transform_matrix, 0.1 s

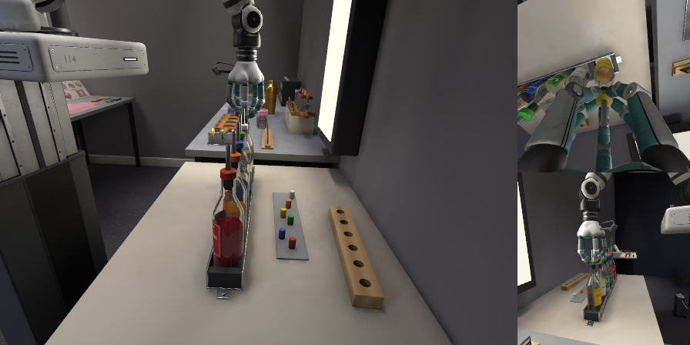R 423 302 238, 0 0 -100, 88 47 0, 21, tips 0 -19 147, 19 -6 147, 11 15 147, -10 14 146, -17 -5 147. Base. Camera 625 -525 401, -17 91 -39, 98 20 4
matrix: -0.469 0.883 0.003 0.423 0.883 0.469 -0.001 0.302 -0.002 0.002 -1.000 0.238; gripper: 0.021; thumb: 0.000 -0.019 0.147; index: 0.019 -0.006 0.147; middle: 0.011 0.015 0.147; ring: -0.010 0.014 0.146; little: -0.017 -0.005 0.147
base: 0.000 0.000 0.000

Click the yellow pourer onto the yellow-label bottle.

matrix: -0.469 0.883 0.003 0.424 0.883 0.469 -0.001 0.302 -0.002 0.002 -1.000 0.232; gripper: 0.006; thumb: 0.000 -0.005 0.139; index: -0.002 0.000 0.134; middle: -0.001 -0.004 0.134; ring: 0.001 -0.001 0.135; little: 0.005 0.001 0.134
